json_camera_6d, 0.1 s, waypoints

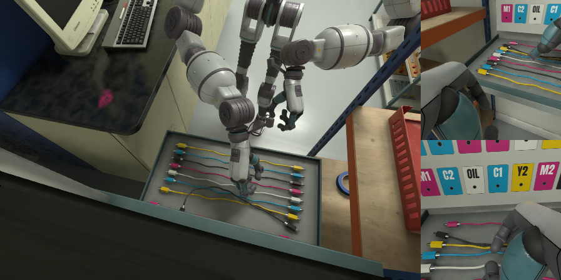R 153 146 692, 54 61 58, -51 78 -36, 6, tips 24 39 133, 27 77 135, 8 54 93. L 251 -68 802, -34 61 71, -45 -77 45, 17, tips 24 -32 133, 25 -84 135, 9 -55 93. Base. Camera 1539, -7 -46 -88
{"right": {"position": [0.153, 0.146, 0.692], "rotation": [0.675, 0.102, -0.731, -0.508, 0.783, -0.360], "gripper": 0.006, "thumb": [0.024, 0.039, 0.133], "index": [0.027, 0.077, 0.135], "middle": [0.008, 0.054, 0.093]}, "left": {"position": [0.251, -0.068, 0.802], "rotation": [-0.829, 0.167, -0.534, -0.447, -0.772, 0.452], "gripper": 0.017, "thumb": [0.024, -0.032, 0.133], "index": [0.025, -0.084, 0.135], "middle": [0.009, -0.055, 0.093]}, "base": [0.000, 0.000, 0.000]}

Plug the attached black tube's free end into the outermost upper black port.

{"right": {"position": [0.195, 0.206, 0.676], "rotation": [0.631, 0.010, -0.776, -0.487, 0.784, -0.386], "gripper": 0.007, "thumb": [0.024, 0.040, 0.133], "index": [0.027, 0.077, 0.135], "middle": [0.008, 0.055, 0.093]}, "left": {"position": [0.251, -0.068, 0.801], "rotation": [-0.823, 0.165, -0.544, -0.450, -0.773, 0.447], "gripper": 0.018, "thumb": [0.024, -0.032, 0.133], "index": [0.026, -0.085, 0.135], "middle": [0.009, -0.055, 0.093]}, "base": [0.000, 0.000, 0.000]}
